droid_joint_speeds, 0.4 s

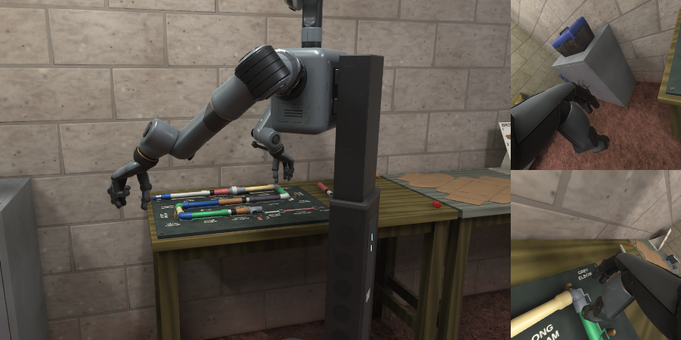R joints 78 76 -127 113 -119 72 -10, 311 -387 75, 0 0 -100, -24 -97 0, 56, tips 17 11 123, 27 83 125, 6 83 124, -13 40 66. L joints -60 83 18 128 30 -31 58, 387 454 184, 0 1 -100, -99 -14 0, 56, tips 16 -11 123, 27 -83 124, 6 -83 124, -13 -40 67. Torso joints 781. Base. Camera -427 1305 543, 44 -87 -23, -89 -46 0

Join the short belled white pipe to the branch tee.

[0.00, 0.00, 0.00, 0.01, 0.00, 0.00, 0.00, 0.41, 0.000, 0.000, 0.000, 0.000, 0.000, 0.000, 0.000, 0.000, 0.000, 0.000, 0.000, 0.000, 0.01, 0.01, -0.01, 0.00, 0.00, 0.00, 0.00, 0.41, 0.000, 0.000, 0.000, 0.000, 0.000, 0.000, 0.000, 0.000, 0.000, 0.000, 0.000, 0.000, 0.000, 0.000, 0.000, -0.564]
